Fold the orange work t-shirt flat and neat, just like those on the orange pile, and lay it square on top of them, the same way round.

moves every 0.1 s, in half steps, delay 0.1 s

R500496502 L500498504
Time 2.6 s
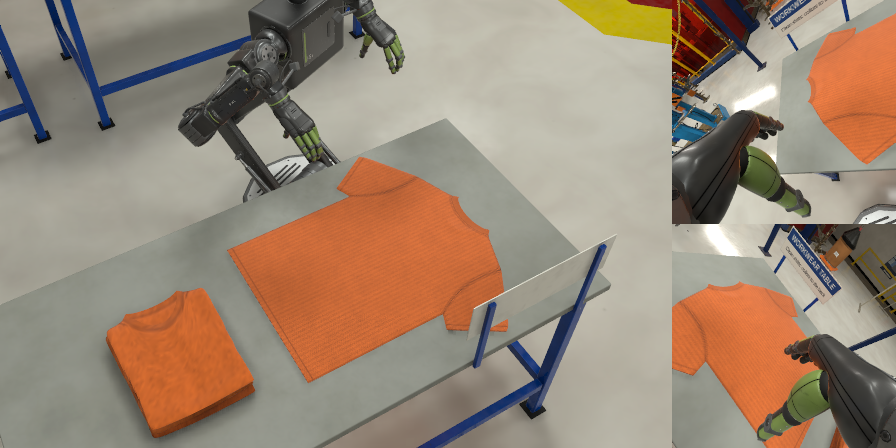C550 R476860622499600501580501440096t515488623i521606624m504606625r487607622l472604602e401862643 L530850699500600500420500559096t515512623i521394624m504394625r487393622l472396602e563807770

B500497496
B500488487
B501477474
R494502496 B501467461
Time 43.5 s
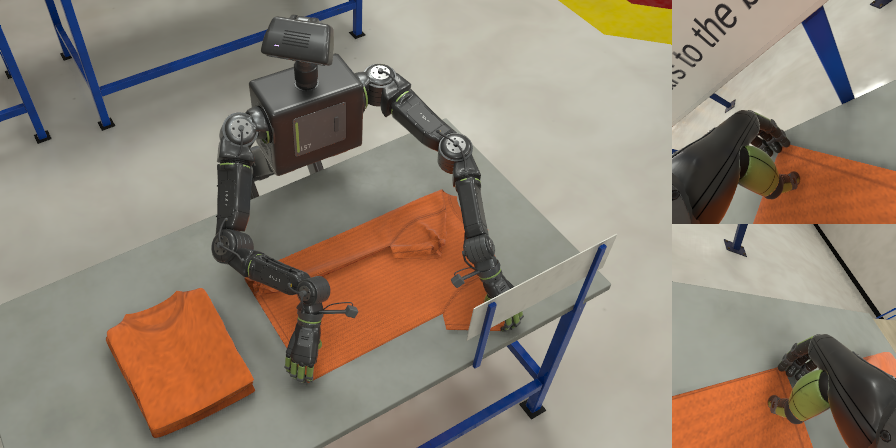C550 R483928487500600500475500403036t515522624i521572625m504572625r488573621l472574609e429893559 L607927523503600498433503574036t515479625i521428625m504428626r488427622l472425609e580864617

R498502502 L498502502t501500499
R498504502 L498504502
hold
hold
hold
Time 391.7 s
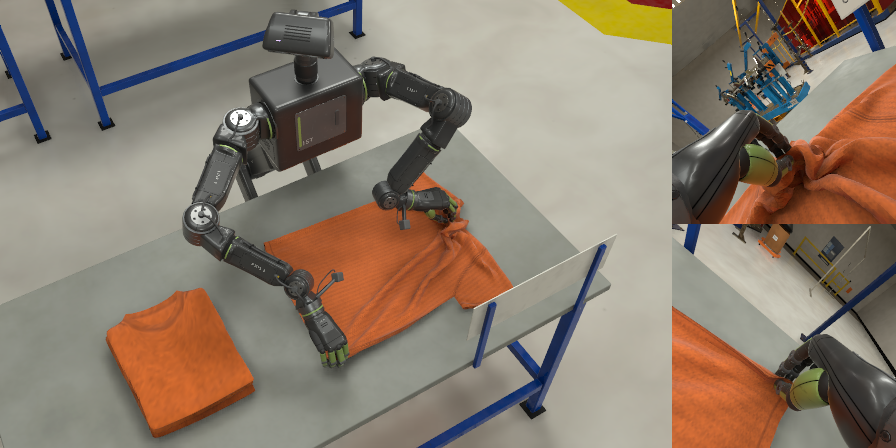C550 R499925493512598483557479421000t516544622i520557626m504556625r488551622l472553609e413863554 L577917601544590509412544483000t516456622i521440625m504441625r487445622l472443609e573831625

L456518477498504506500
L456514477498504506500
L458512479
L465508480498502504500
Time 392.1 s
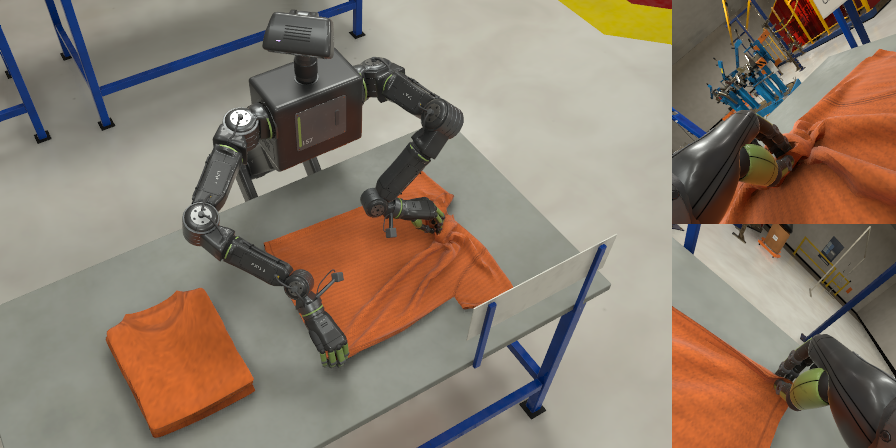C550 R499925493512598483557479421000t516544622i520557626m504556625r488551622l472553609e413863554 L568922595540592507410540486000t516456622i521440625m504441625r487445622l472443609e568836620

L471506486i500509497
L477504490498502502500
L483502493498502502500
L490500495
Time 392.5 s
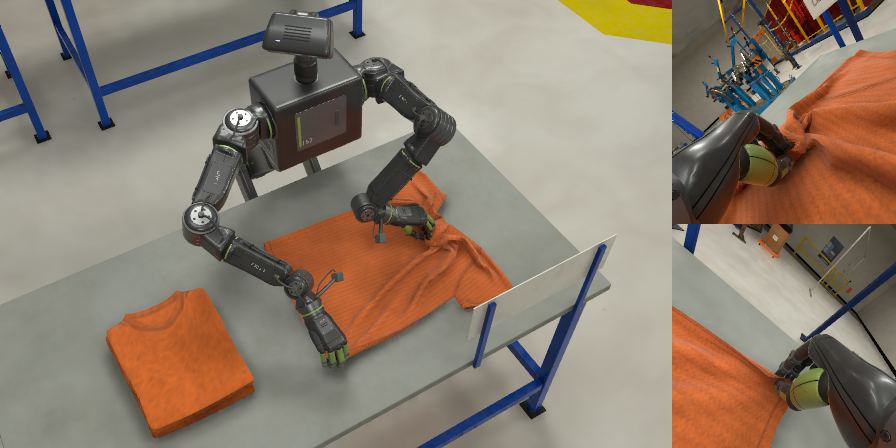C550 R499925493512598483557479421000t516544622i520557626m504556625r488551622l472553609e413863554 L560924591538592505409538487000t516456622i521441625m504441625r487445622l472443609e563839617

hold
hold
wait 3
L502498504
hold
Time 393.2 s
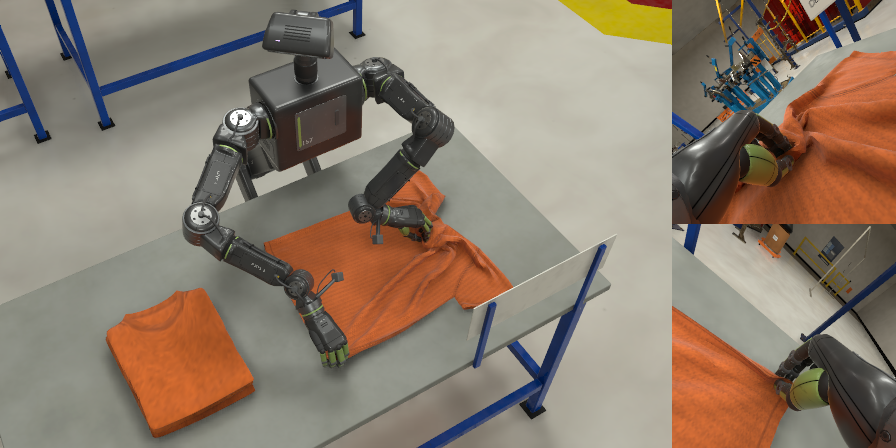C550 R499925493512598483557479421000t516544622i520557626m504556625r488551622l472553609e413863554 L559924590537593505408538487000t516456622i521441625m504441625r487445622l472443609e563839616

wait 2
Lt500492497i499508498m500503499
Lt499500500i500503499m500501499r500496500l500496500
L500498500t499510502i500499500m500498500r500493500l500493500
Lt499513502i500497500m500497500r500493500l500493500
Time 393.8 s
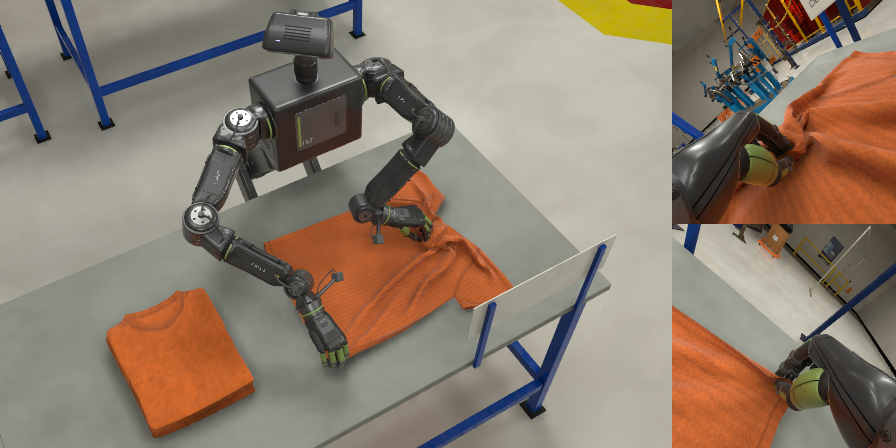C550 R499925493512598483557479421000t516544622i520557626m504556625r488551622l472553609e413863554 L560924590537593505408538487002t516457623i521441625m504440625r487443622l472441609e563839616

Lt499512501i500496500r500495500
Lt499506501
Lt500501500i500499500
hold
Lt500502500i500497500m500496500r500497500l501496500
Lt500503500
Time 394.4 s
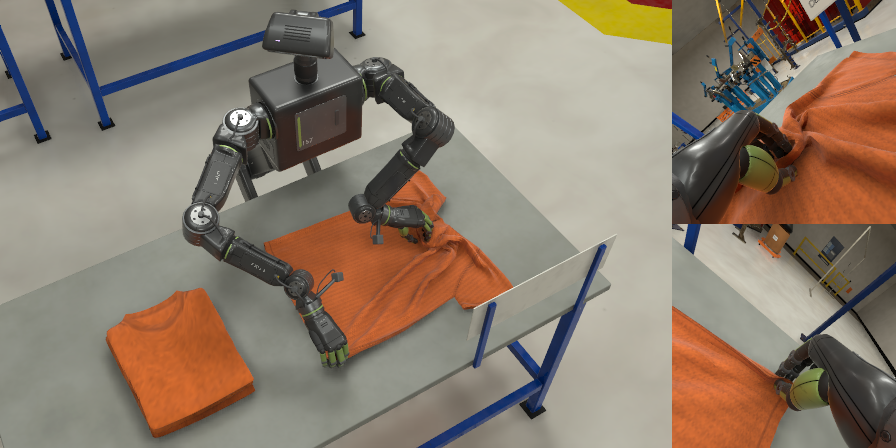C550 R499925493512598483557479421000t516544622i520557626m504556625r488551622l472553609e413863554 L559924590537593505408538487017t515469624i521437625m504437625r487436622l472435609e563839616

L500498502l500497500
hold
Lt500504500i500496500m500497500r500496500l500496500
L498498502
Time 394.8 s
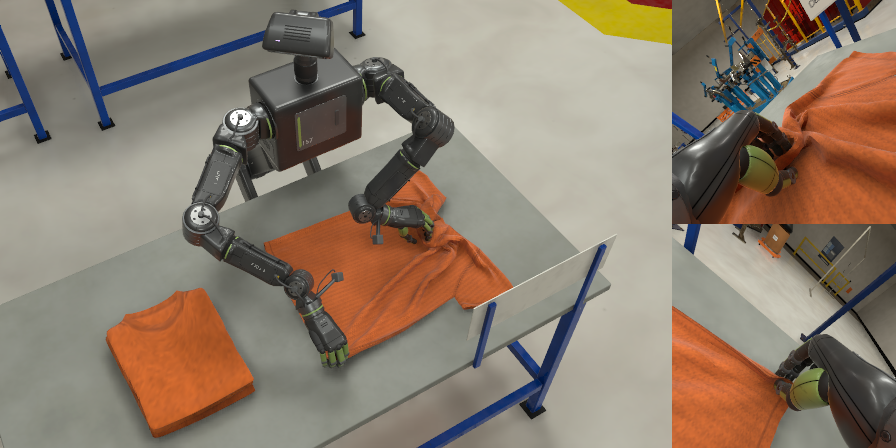C550 R499925493512598483557479421000t516544622i520557626m504556625r488551622l472553609e413863554 L559924590537593505408538487023t515472624i521434625m504434625r487434622l472431609e563839616

hold
hold
Lt500503500i500497500m500496500r500497500l500497500
L500498502t500503500
hold
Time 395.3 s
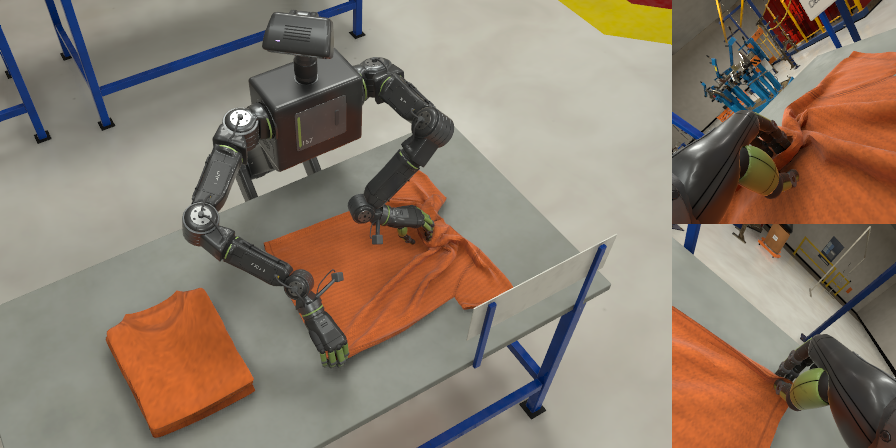C550 R499925493512598483557479421000t516544622i520557626m504556625r488551622l472553609e413863554 L559924590537593505408538487031t515476624i521430625m504430625r487429622l473427609e562839616

hold
L500496502t500504500i500496500m500497500r500496500l500496500
hold
hold
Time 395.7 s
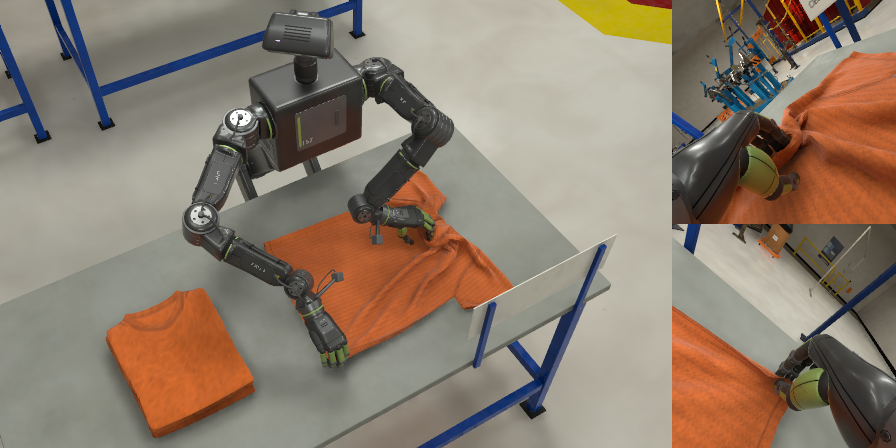C550 R499925493512598483557479421000t516544622i520557626m504556625r488551622l472553609e413863554 L559924590537593505408538487041t515481624i521425625m504425625r487424622l473422609e562839616

L500498502
L500496502
L500494502500500502500
L500488502500504504500
L500480502500508504500
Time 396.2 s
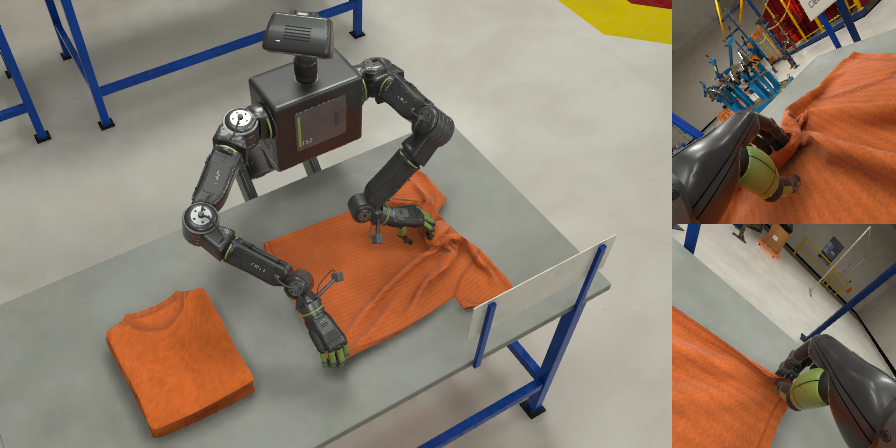C550 R499925493512598483557479421000t516544622i520557626m504556625r488551622l472553609e413863554 L559923590536593505408537487042t514482624i521424625m504425625r487423622l473422609e563838616

L502472504500510506500
L506466506501512508500
L513460509503514510500
L521454515503516512500
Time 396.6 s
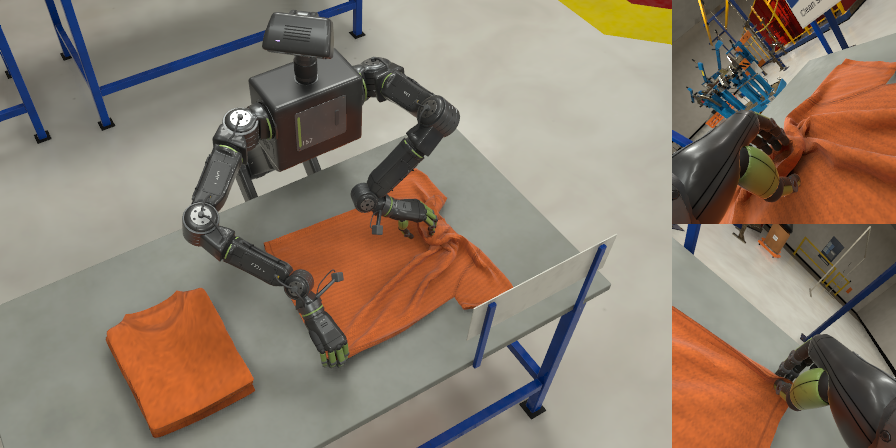C550 R499925493512598483557479421000t516544622i520557626m504556625r488551622l472553609e413863554 L559917590532595503405532495042t514482624i521424625m504425625r487423622l473422609e566833620

L529452520501518514500
L536454526501520514500
L542458529503520514500
L546460533503518512500
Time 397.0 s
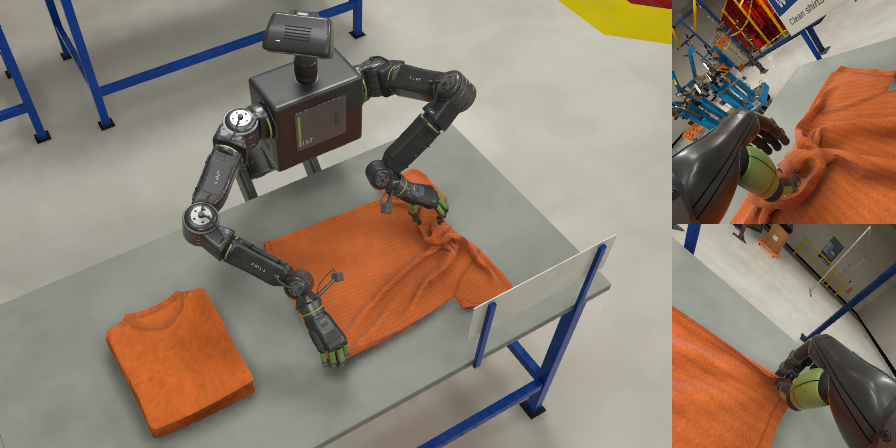C550 R499925493512598483557479421000t516544622i520557626m504556625r488551622l472553609e413863554 L567906595521598500403521512042t514482624i521424625m504425625r487423622l473422609e580820637

L553462536501518512500
L557464540501518514500e566492612
L559468544503518514500e573520623
L564470548503520512500e572546635
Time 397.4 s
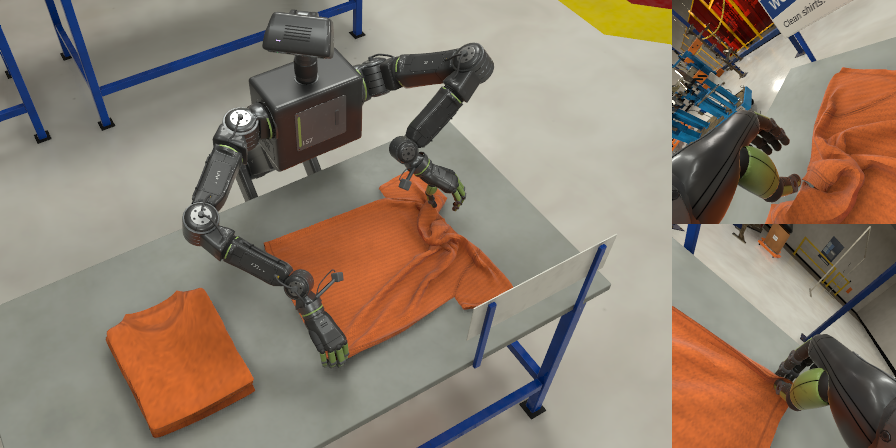C550 R499925493512598483557479421000t516544622i520557626m504556625r488551622l472553609e413863554 L577899602512599499404512524042t514482624i521424625m504425625r487423622l473422609e590817654

L562476548501518510500e560560634
L557482546501516510500e539554622
L547488541501512508500e521544601
L536490531501510508500e512544579
